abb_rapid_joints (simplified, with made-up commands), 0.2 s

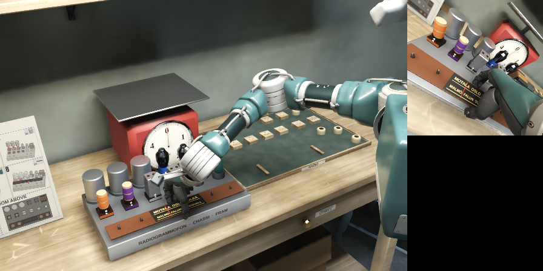R joints 81 30 -98 100 47 -96 118, 570 -87 65, 1 1 -100, 71 -70 0, 63, tips 15 8 125, 24 86 126, 6 85 125, -10 41 62, -22 41 55. Torso joints 734. Base. Camera 234 736 779, 26 -83 -49, -96 -28 -3
MoveAbsJ [81.3,29.6,-98.1,99.6,46.9,-95.6,118.0], v10, fine, tool0;
g_MoveTo 62.7;
Set_thumb [14.7,7.8,124.7];
Set_index [23.9,85.6,125.8];
Set_middle [6.1,85.5,125.4];
Set_ring [-9.9,40.6,61.8];
Set_little [-21.7,40.7,55.4];
Set_torso [733.5];
Set_base [0.0,0.0,0.0];

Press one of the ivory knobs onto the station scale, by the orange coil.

MoveAbsJ [81.4,29.7,-98.1,99.6,47.0,-95.7,117.9], v10, fine, tool0;
g_MoveTo 63.3;
Set_thumb [15.3,7.7,124.6];
Set_index [23.9,86.2,125.8];
Set_middle [6.1,86.3,125.5];
Set_ring [-9.9,40.3,64.9];
Set_little [-21.5,40.8,56.5];
Set_base [0.1,0.1,0.0];
